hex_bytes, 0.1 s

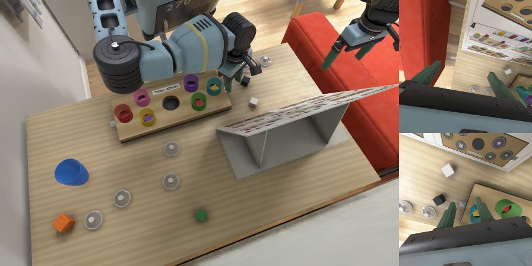R 109 640 475, 6 100 -5, -65 0 -76, 46. L 427 540 483, -1 100 0, -94 -1 -34, 110. Base. Camera 732, -1 91 41, 100 1 0

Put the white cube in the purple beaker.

8BB7BD8608007BD736954800800800800800800000800800800
